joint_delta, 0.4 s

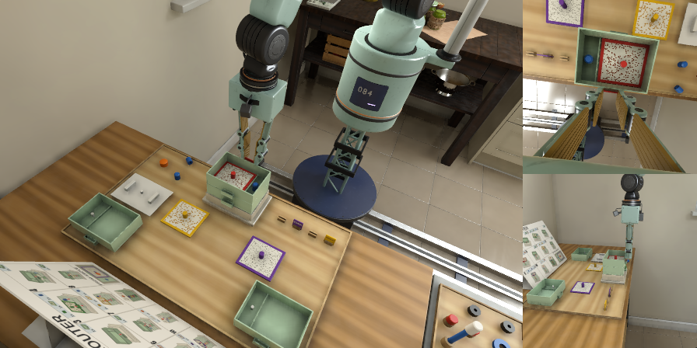R joints 17 44 112 0 24 -17, 719 -208 151, 0 0 -100, 0 -100 0, 29. Torso joints 259. Base. Camera 1316 78 784, -63 -26 -73, -47 88 9

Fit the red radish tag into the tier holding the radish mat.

R501508500501490469493
